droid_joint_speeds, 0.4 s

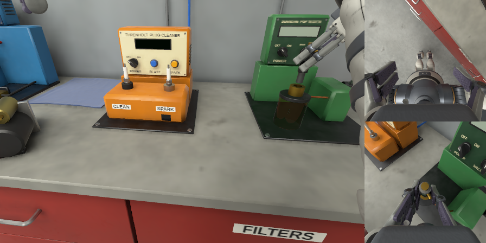R joints 157 28 -93 63 77 -93 -91, 322 -650 204, 61 0 -79, 0 -100 0, 23. L joints 169 2 76 59 -28 -113 63, 281 -5 322, 0 0 -100, 0 -100 0, 120. Torso joints 414. Camera 108 -56 324, 68 -54 -50, -62 -79 0

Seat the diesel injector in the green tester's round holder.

[-0.02, -0.01, 0.03, 0.07, 0.01, 0.04, -0.06, 1.00, 0.00, 0.00, 0.00, 0.00, 0.00, 0.00, 0.00, 0.00, 0.000]
